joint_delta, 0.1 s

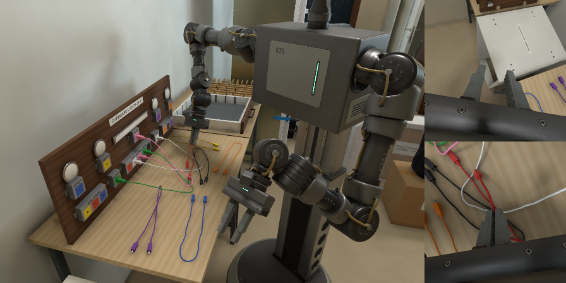R joints 43 95 -118 129 7 -26 63, 215 -459 916, 36 15 -92, 38 -93 0, 3. L joints 19 10 -23 125 -20 -103 50, 542 180 1068, 66 9 -75, 13 -99 0, 32. Torso joints 887. Base. Camera 858 527 1572, -53 -69 -49, -79 61 0

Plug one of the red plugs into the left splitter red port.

R477478471513578441553497 L500500499500500499501500
